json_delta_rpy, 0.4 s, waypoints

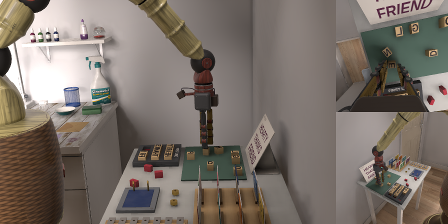R 691 -7 56, 0 0 -100, -52 -85 0, 30. Base. Camera 178 -1300 550, 27 92 -27, 95 -30 -6

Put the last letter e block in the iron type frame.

{"arm": {"position": {"x": 0.4, "y": -0.3, "z": -15.6}, "rotation": {"roll": -0.1, "pitch": -0.3, "yaw": 0.0}, "grip": 0.18}, "base": {"forward": 0.1, "left": 0.1, "turn_left": 0.0}}
